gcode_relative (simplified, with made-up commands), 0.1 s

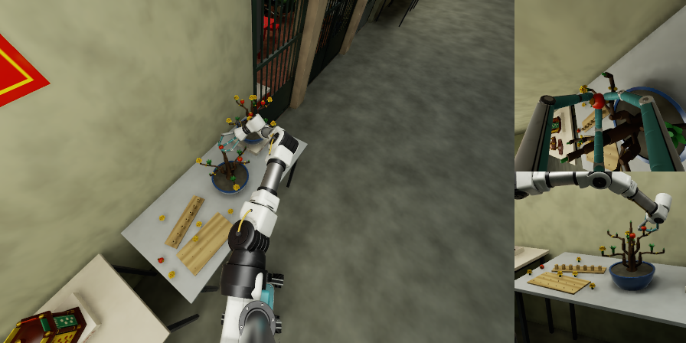R 292 -817 318, 75 19 -63, -65 7 -76, 24, tips 0 -22 199, 15 5 197, -17 5 197. Base. Head -83 58. Camera -24 -79 1256, 6 -53 -85, -99 -12 0

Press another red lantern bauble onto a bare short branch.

G91 G1 X-0.8 Y-0.2 Z3.9 A0.0 B0.0 C0.0 S22.6
